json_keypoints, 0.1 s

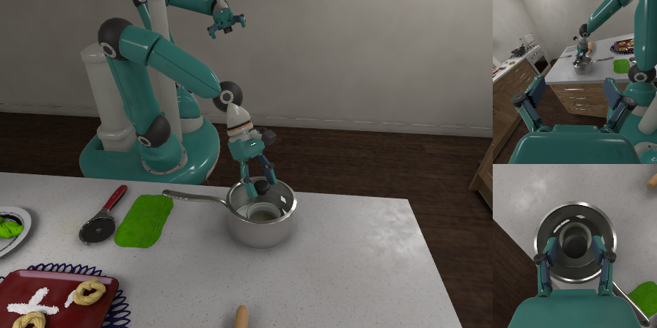R 420 -450 138, 39 -34 -85, -64 -77 1, 60. L 266 91 366, 28 -96 -10, -92 -23 -32, 96. Camera 442 -1095 677, -8 80 -59, 100 10 0
{"right": {"points": [373.2, -408.6, 239.9, 446.0, -419.2, 137.1, 394.9, -480.1, 138.0]}, "left": {"points": [233.2, 205.3, 377.7, 213.0, 77.0, 347.5, 319.6, 104.1, 384.3]}}

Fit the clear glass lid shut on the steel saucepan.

{"right": {"points": [369.7, -405.5, 247.8, 454.0, -402.2, 144.7, 379.8, -490.8, 146.1]}, "left": {"points": [233.2, 205.3, 377.8, 213.0, 77.0, 347.5, 319.6, 104.0, 384.4]}}
